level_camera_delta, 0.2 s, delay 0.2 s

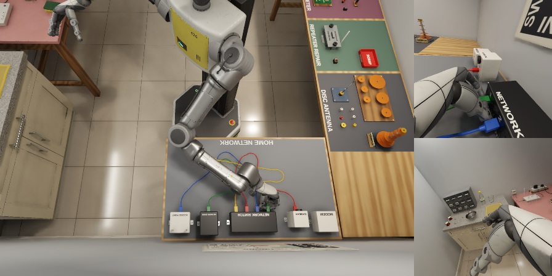R -555 842 728, -16 63 -76, -96 8 27, 104, tips 9 -10 133, 25 112 135, 7 113 135, -11 113 131. L 311 1243 81, 1 75 -66, -100 -2 -4, 1, tips 18 -39 122, 19 -63 123, 7 -48 68, -11 -46 60. Base. Camera 1277, 2 94 33, 100 -2 0

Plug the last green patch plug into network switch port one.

R500500499500500500500 L501501498500500500502t500501500i500499500m500500500r500501500 B500500500
